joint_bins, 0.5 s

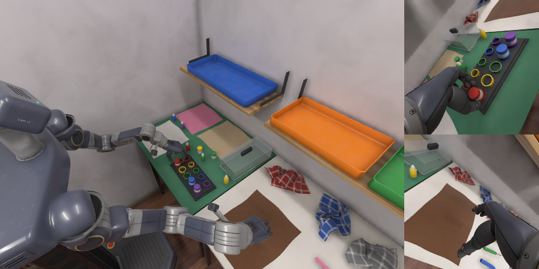R joints 10 48 42 97 -4 -109 -50, 479 -431 163, 0 0 -100, 100 0 0, 96, tips 15 -12 123, 21 106 124, 4 106 125, -13 107 122, -28 104 102. L joints 49 39 -78 107 33 -75 15, 473 97 56, -2 0 -100, -88 47 2, 41, tips 15 -18 125, 24 -74 125, 6 -75 125, -10 -40 66, -21 -39 59. Torso joints 521. Base. Camera 233 -584 915, 37 62 -69, 82 -56 -6

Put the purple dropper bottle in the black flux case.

128 128 128 128 128 128 128 255 128 128 128 128 128 128 128 128 128 128 128 128 128 128 128 121 142 138 132 141 118 133 103 128 127 128 127 129 128 128 129 128 128 128 128 128 128 128 128 128 128 128
